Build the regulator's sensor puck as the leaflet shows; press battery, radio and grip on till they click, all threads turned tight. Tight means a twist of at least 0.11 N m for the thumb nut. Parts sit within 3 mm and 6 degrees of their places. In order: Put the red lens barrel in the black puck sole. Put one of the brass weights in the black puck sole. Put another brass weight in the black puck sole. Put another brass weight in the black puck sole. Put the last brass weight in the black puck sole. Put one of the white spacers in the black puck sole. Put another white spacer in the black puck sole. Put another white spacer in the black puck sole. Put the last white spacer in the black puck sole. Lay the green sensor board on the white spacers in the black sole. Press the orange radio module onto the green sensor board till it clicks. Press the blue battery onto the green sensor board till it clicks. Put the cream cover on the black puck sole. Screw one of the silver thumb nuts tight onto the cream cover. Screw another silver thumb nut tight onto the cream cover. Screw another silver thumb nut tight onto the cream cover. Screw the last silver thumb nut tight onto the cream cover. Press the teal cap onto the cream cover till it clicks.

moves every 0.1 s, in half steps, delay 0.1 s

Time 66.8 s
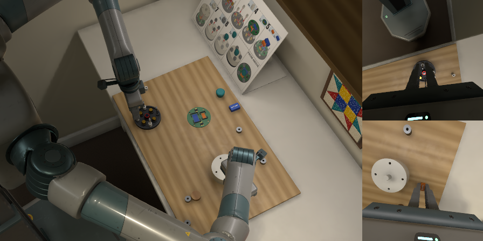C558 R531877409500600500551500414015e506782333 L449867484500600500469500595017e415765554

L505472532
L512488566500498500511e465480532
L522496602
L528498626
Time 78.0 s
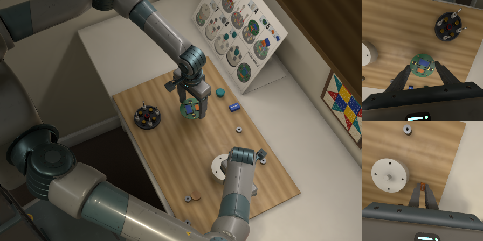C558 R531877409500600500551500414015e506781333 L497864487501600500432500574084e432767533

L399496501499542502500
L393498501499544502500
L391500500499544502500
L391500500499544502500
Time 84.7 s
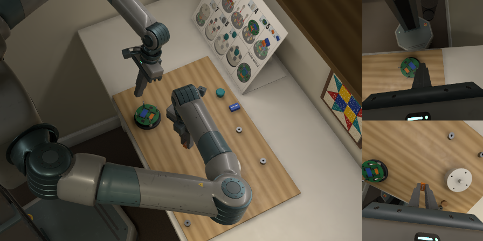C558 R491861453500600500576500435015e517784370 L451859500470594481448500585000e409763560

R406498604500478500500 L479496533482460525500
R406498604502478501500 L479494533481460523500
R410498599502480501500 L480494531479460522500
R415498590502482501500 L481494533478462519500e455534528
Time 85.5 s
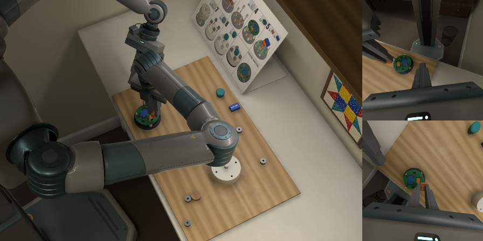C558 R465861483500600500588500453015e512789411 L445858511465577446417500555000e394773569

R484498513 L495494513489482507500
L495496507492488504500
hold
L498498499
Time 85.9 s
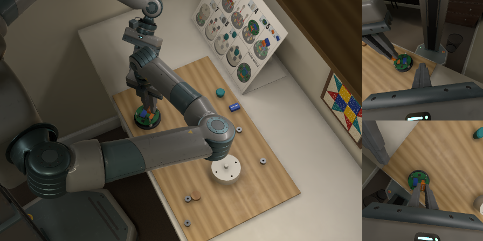C558 R462861485500600500589500455015e511789416 L444858514468571438411500546000e389776572

hold
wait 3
R501498498 L500498496
hold
hold
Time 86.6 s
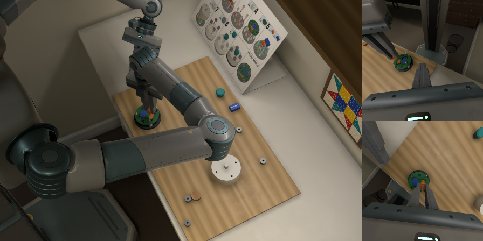C558 R462861485500600500589500455015e511789416 L444858514468571437411500546000e388777572

R499498497
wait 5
R499508497499498497500
R499520497
R499532497
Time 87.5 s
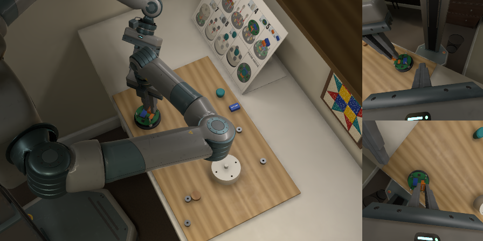C558 R462862485500600500589500455015e511789416 L444858513468571437411500546000e389777572

R499538497500498500500e497516497
R499536497
R499528497
R499518497
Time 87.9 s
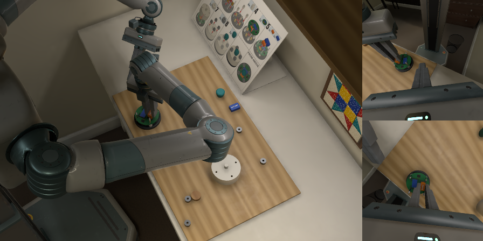C558 R462868485500600500590499456015e510792416 L444858513468571437411500546000e389776572

R499512497
R499516497
R501522498
R501530498
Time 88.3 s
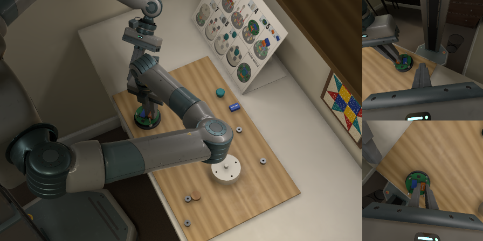C558 R462870485500600500590500456015e510793416 L444857513468571437411500546000e389776572

R501538498
hold
R500534496
R500518496
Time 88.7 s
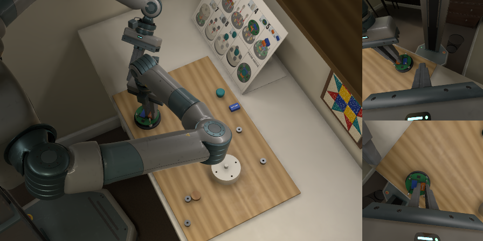C558 R462870485501600500590500456015e509794416 L444857513468571437411501546000e389777572

R500502496
R500496496
R500492496
hold
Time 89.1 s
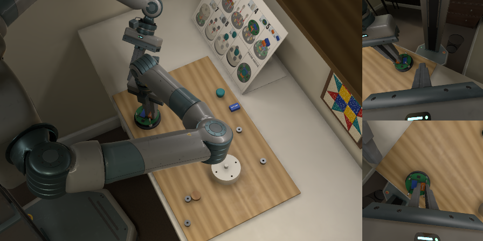C558 R462870485500600500590500456015e509794416 L444858514468571437411500546000e389777572

R499492497
hold
hold
hold
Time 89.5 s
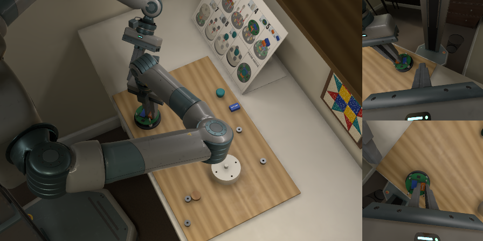C558 R462870485500600500590500456015e510793416 L444857513468571437411500546000e389776572

hold
R499502497
R499506497500500500510
R499506497500500500506
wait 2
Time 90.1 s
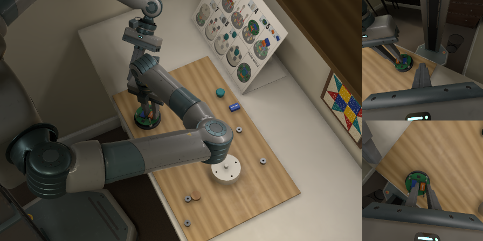C558 R462870485500600500590500456020e509794416 L444857513468571437411500546000e389776572

R498496499
R499482497
R499466497
R499454497
R498452499
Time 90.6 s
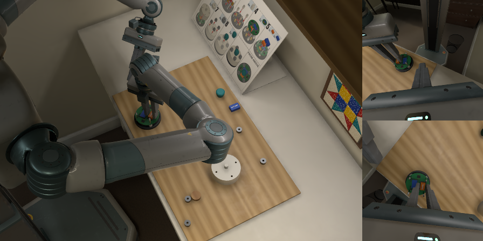C558 R463868485500600500590499456021e510793416 L444858513468571437411500546000e389776572

R504464500500498500500
R515480501500494500531
R532492501500488500500
R549498506500482500500
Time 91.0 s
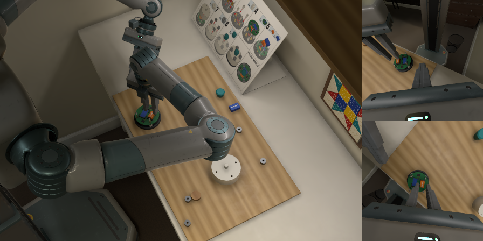C558 R463862485500600500590500457038e511789416 L444858513468571437411500546000e389776572

R572498508500476500500
R590498510500470500500
R608498513500462500500
R618498514502458501500
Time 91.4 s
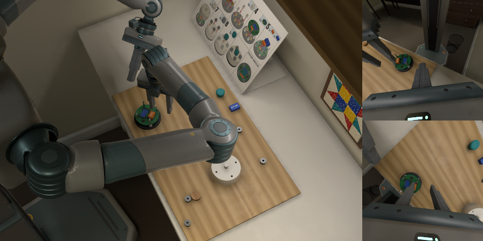C558 R474862487500600499595500468052e512787412 L444858513468571437411500546000e389776572

R625498515502456501500e511476476
R627498513502456501500e508478484
R627500515501456498500e505482493
R627504515501456498500e501488503
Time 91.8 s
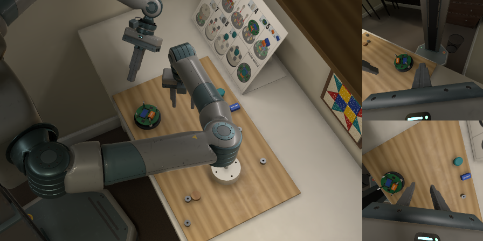C558 R494862490500600500600500492052e514783408 L444857513468571437411500546000e389776572

R627512515501454498500
R627516515501454498500
R621522513501456498500
R610526513503460499500
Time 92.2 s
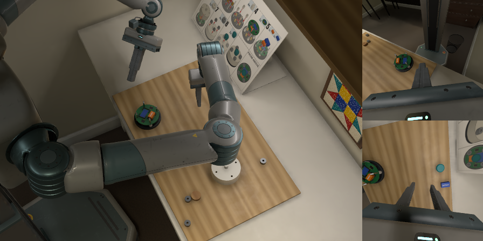C558 R515864493500600499598500517052e514781409 L444858513468571437411500546000e389776572

R592528511503466499500
R576526509501472498500
R554520505501480498500
R535512504501488498500
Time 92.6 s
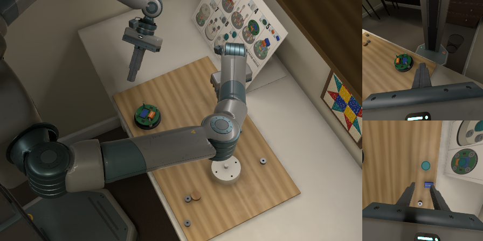C558 R532868495500600500593500537052e513783413 L444858513468571437411500546000e389776572

R516506502501494498500
hold
hold
hold
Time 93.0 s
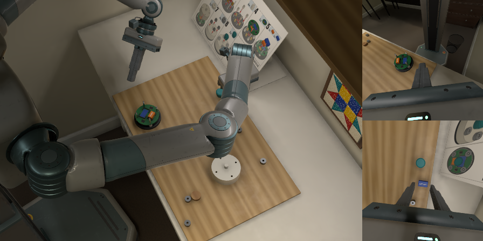C558 R536870496500600500591500542052e512784416 L444858513468571437411500546000e389776572

R501506498
R503514497
R504526495
R503532497
R501530496
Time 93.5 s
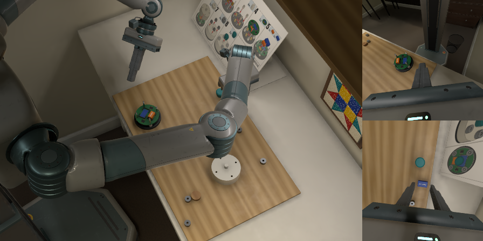C558 R537872496500600500591500542052e512785416 L444858513468571437411500546000e389776572

R499524497
R499512497
hold
hold
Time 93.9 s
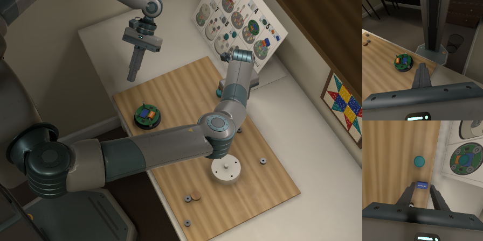C558 R537877495500600500591500542052e511788417 L444858513468571437411500546000e389776572

R498498499500500500475
hold
hold
hold
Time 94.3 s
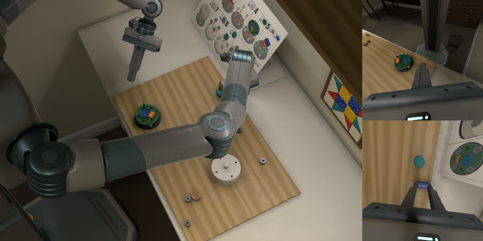C558 R538877495500600500591500542035e511788417 L444858513468571437411500546000e389776572

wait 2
R499484497
R497466497
R491440496500498500500
R480424497500496500500
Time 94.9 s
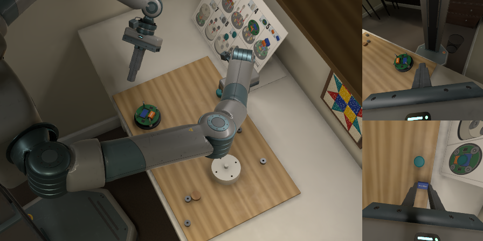C558 R538874495501600500591500542035e511787417 L444858513468571437411500546000e389776572

R461422496500490500500
R445432494500486500500
R420456491499482502500
R399476490499476502500
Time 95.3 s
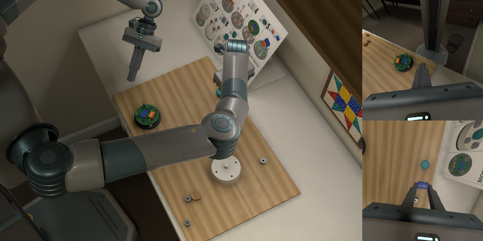C558 R531863495501600500588499547035e513781413 L444858513468571437411500546000e389776572

R381492487499472502500
R366498488499468502500
R359500488499468502500
R357500487499468502500
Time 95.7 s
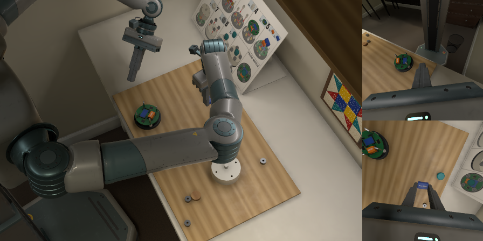C558 R512861493501600500580499561035e515779409 L444858513468571437411500546000e389776572

R358500485499466502500
R358498485499466502500
R358498485499466502500e489504534
R359498488500468500500
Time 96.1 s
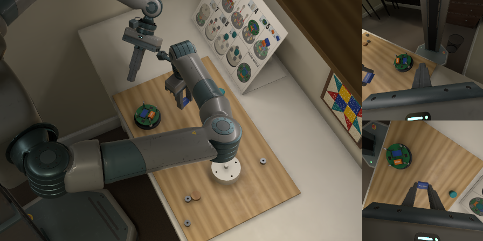C558 R489861491501600500567499575035e514781410 L444858513468571437411500546000e389776572

R364498487500468500500
R374498489499470502500
R393498490499474502500
R414498491499480502500
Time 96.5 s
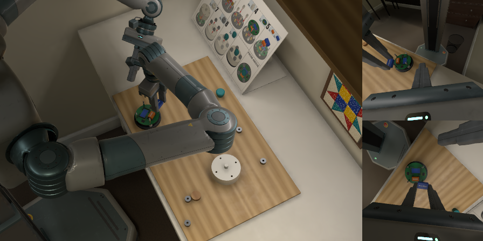C558 R467861489501600500552499585035e512781417 L444858513468571437411500546000e389776572

R439500492500486500500
R460500493500492500500
R478498496
hold
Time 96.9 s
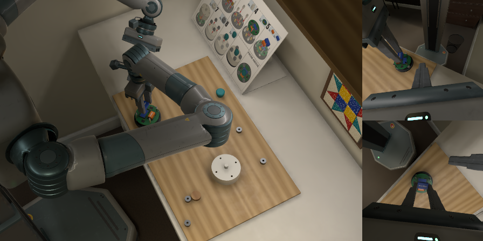C558 R457862488501600500545500589035e510783423 L444858513468571437411500546000e389776572

R496498499
hold
R499498497500498500500
R499498497
hold
R499498497500500500500
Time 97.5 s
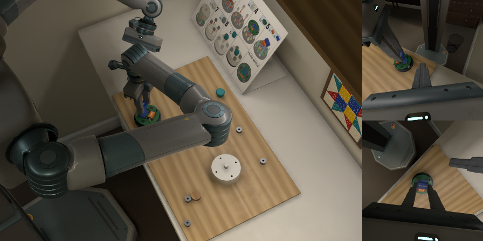C558 R456861488500600500544500590035e509783423 L444858513468571437411500546000e389776572

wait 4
R501508498
R501518498
R501532498500502500500
R499538497
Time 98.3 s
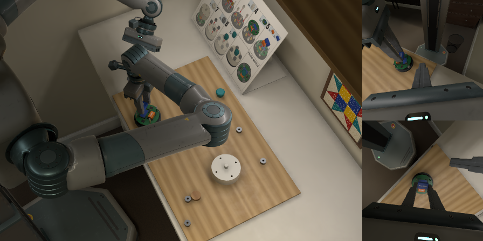C558 R457863488500600500544500590035e509784423 L444858513468571437411500546000e389776572

R499536497
R499528497
R499518497
R499512497
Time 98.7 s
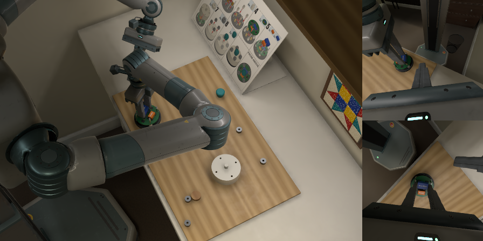C558 R457869488500600500545500589035e508787423 L444858513468571437411500546000e389776572

R499516497
R499522497
R499528497
R499534497
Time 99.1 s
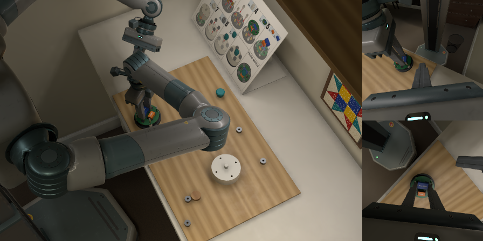C558 R457870488500600500545500589035e508789423 L444857513468571437411500546000e389776572

R501534498
R501532498
R501516498
R499500497
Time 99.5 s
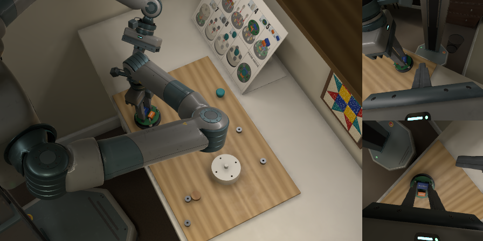C558 R457871488500600500545500589035e508789423 L444857513468571437411500546000e389777572

R499492497
R499488497
hold
hold
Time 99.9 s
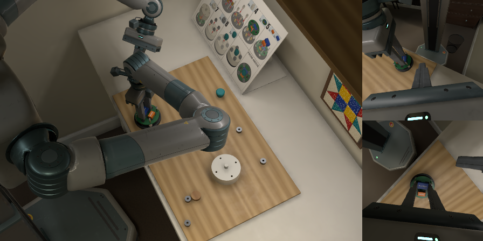C558 R457870488500600500545500589035e508789423 L444858514468571437411500546000e389777572

hold
hold
hold
R501504498
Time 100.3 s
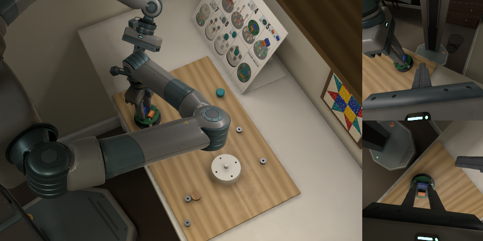C558 R457869488500600500545500589035e508788423 L444857513468571437411500546000e389776572

R499508497500500500510
R499508497500500500506
hold
R498494499
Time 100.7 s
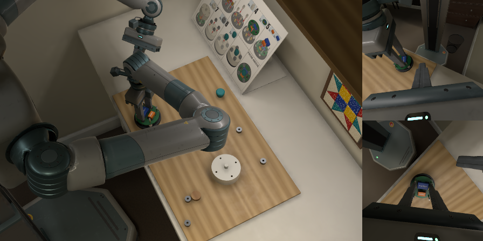C558 R457871488500600500545500589040e508789423 L444857513468571437411500546000e389776572

R498482499
R499468497
R501458498
R499458497
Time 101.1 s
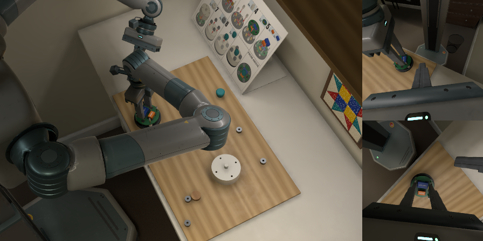C558 R457868488500600500545500589041e508788423 L444858513468571437411500546000e389776572

R499464497e506474502
R505476493500498500500
R511486487500496500540
R525496478500494500540
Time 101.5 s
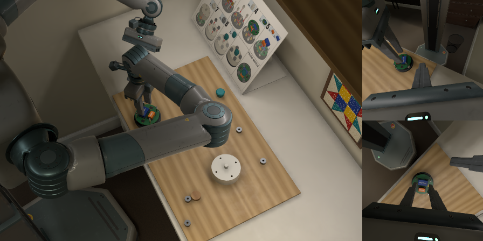C558 R457862488500600500545500589041e509783423 L444858513468571437411500546000e389777572

R539498465500492500540
R559500451500488500540
R573498437500486500531
R587498426500482500500
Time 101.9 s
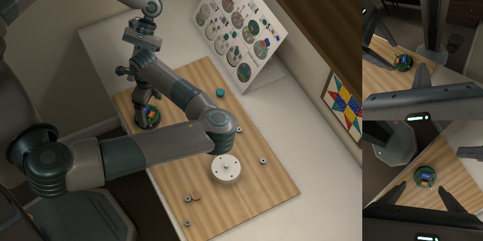C558 R464862482500600500540500592112e512782416 L444858514468571437411500546000e389777572

R595498418500480500500
R600500416500480500500
R601500414500480500500e519474381
R602500414500480500500
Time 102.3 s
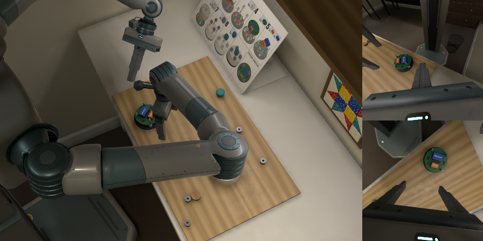C558 R480862470500600500530500595112e517780398 L444858513468571437411500546000e389777572

R602498414500480500500
R602498416500478500500 L498498499
R600498416500478500500
R600498416498478499500
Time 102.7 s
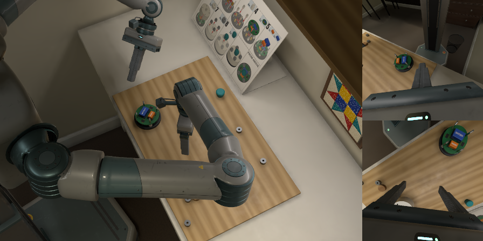C558 R497862456500600500518500598112e519776378 L444857513468571437411500546000e389776572

R600498416498480499500
R594498420498480499500
R587498426501482498500e487486427
R575498436501484498500e489486445
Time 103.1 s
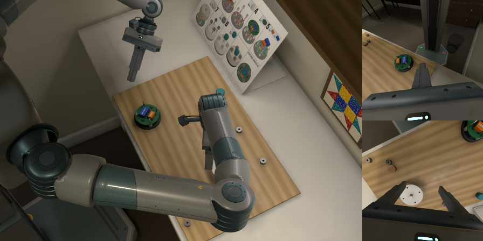C558 R513862443499600500506500600112e517774362 L444857513468571437411500546000e389776572

R560498448501488498500
R543498465500492500500
R528498476498494499500
hold
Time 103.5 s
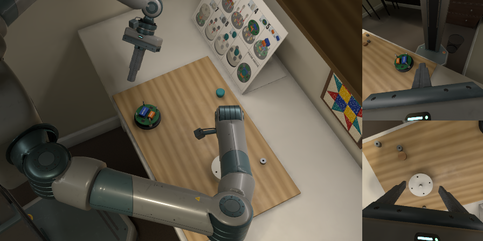C558 R523862435500600500499500600112e516772353 L444857513468571437411500546000e389776572

hold
R499498497
hold
hold
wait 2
